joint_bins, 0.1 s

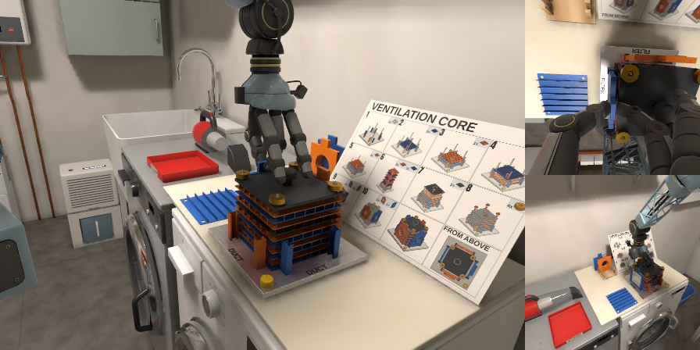R joints -25 27 -39 116 19 45 85, 618 -81 173, -3 -6 -100, -32 -94 7, 3, tips 0 -14 175, 30 105 172, 0 13 177, -30 103 172. Torso joints 530. Base. Camera 92 -519 402, 71 60 -36, 65 -76 3

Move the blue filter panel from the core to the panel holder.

126 124 126 126 125 133 131 0 128 128 128 128 129 128 128 128 128 128 127 128 128 128 128 128
